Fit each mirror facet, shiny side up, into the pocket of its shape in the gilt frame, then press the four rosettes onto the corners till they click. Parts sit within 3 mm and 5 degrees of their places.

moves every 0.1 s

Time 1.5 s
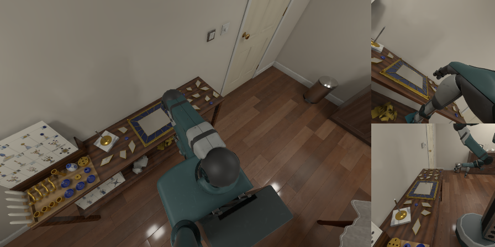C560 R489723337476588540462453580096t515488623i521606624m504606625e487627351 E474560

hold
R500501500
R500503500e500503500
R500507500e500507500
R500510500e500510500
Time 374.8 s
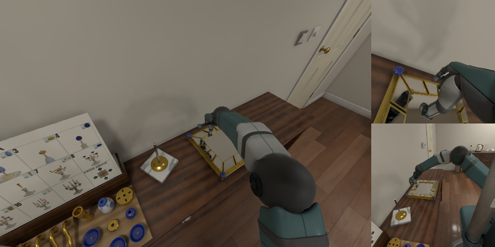C546 R531654385500600500492500600045t514506621i515588622m506543574e544567274 E557546

R544470495499507500500
R545471495499507500500t500500501
R545471495500507500500t499500500
R544470494500506499500
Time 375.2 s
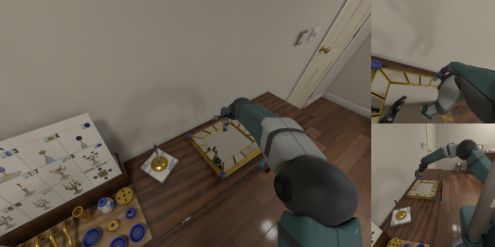C546 R551639383499600500505500600045t514506622i515588622m506543574e551560269 E557546

R544470494500506499500
R544471494500507500500
R543473494499507500500
R537479495499506500500
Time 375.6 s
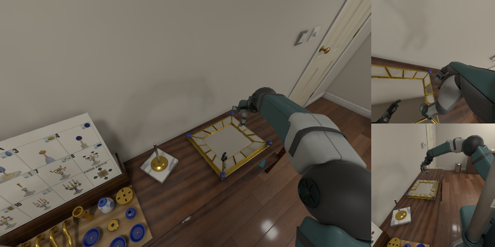C546 R567628380500600500513500599044t514506621i515588622m506543574e557557265 E557546

R529486496500504500500
R517494498500503500500
R509500499
hold
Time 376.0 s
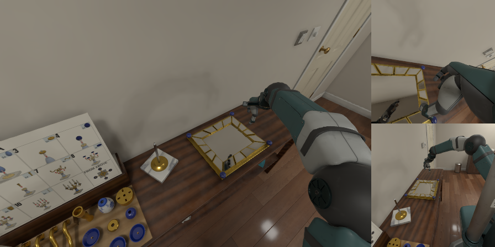C546 R578624379500600500519500598044t514506621i515588622m506543574e559557264 E557546

hold
hold
hold
hold
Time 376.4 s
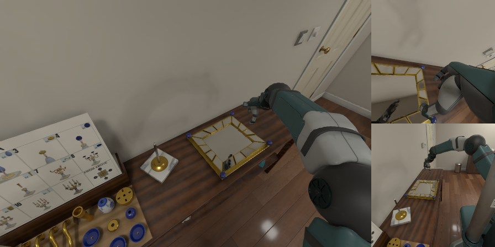C546 R578624379500600500519500598045t514506621i515588622m506543574e560557264 E557546

hold
hold
hold
hold
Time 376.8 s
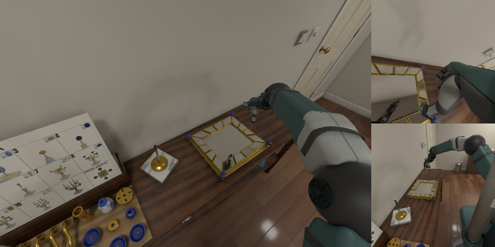C546 R578624379500600500519500598045t514506621i515588622m506543574e560557264 E557546

done
